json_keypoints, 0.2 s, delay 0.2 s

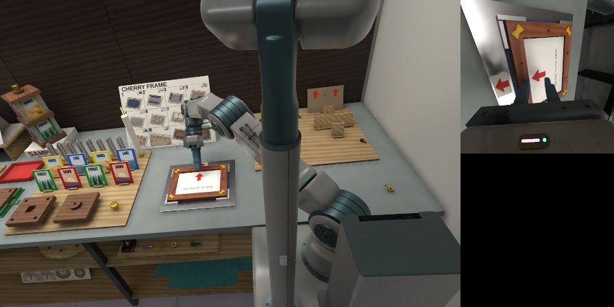R 450 422 56, -57 -2 -82, -82 -3 57, 30. Base. Camera -361 178 768, 77 10 -63, 3 -99 -13
{"arm": {"points": [519.4, 424.2, 154.1, 470.8, 422.9, 41.6, 430.1, 421.6, 70.2]}, "base": [0.0, 0.0, 0.000]}

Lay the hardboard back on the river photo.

{"arm": {"points": [531.6, 402.2, 230.5, 489.7, 400.8, 115.0, 445.1, 399.5, 143.3]}}
